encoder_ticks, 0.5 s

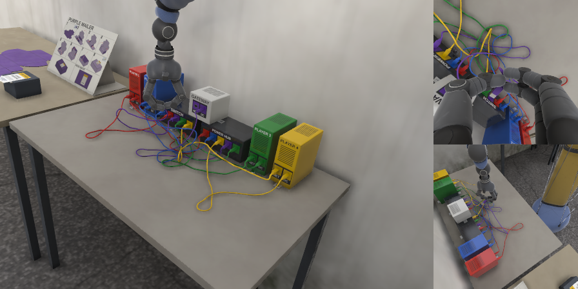R joints 76 79 -98 101 -68 -8 17, 589 -652 165, 2 -2 -100, -8 100 -2, 0, tips 0 -11 159, 15 5 161, -15 6 160. Torso joints 919. Base. Camera -518 -732 673, 86 -9 -50, -4 -99 11
2910,2946,934,3201,1269,1952,2238,0,0,-11,159,15,5,161,-15,6,160,919,0,0,2048

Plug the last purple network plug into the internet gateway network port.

2911,2937,904,3137,1312,1964,2342,0,0,-2,153,15,-4,156,-15,-1,156,919,0,0,2048
